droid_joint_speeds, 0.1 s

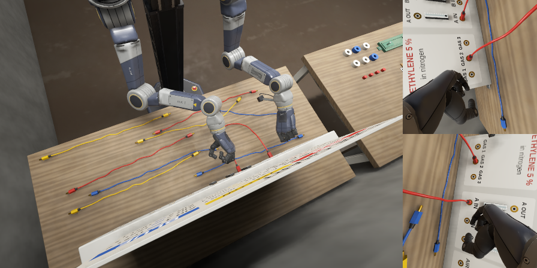R joints 3 39 -50 80 -16 -68 -9, 624 -40 105, 53 -55 -65, 72 69 0, 12, tips 17 28 106, 18 66 107, 6 43 74, -10 41 66, -21 39 60. L joints 15 25 -5 88 14 -55 -76, 637 308 104, 56 53 -64, -69 72 0, 12, tips 17 -28 107, 17 -66 108, 6 -43 74, -10 -40 66, -22 -39 59. Torso joints 573. Base. Camera 685 -216 868, -24 20 -95, 39 92 9

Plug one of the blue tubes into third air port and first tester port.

[-0.23, 0.09, 0.12, -0.27, -0.37, -0.44, 0.55, 0.88, 0.000, 0.000, 0.000, 0.000, 0.000, 0.000, 0.000, 0.000, 0.000, 0.000, 0.000, 0.000, 0.000, 0.000, 0.000, -0.10, 0.11, 0.12, -0.18, -0.72, 0.08, 0.67, 0.88, 0.000, 0.000, 0.000, 0.000, 0.000, 0.000, 0.000, 0.000, 0.000, 0.000, 0.000, 0.000, 0.000, 0.000, 0.000, 0.000, 0.000, 0.000, 0.00]
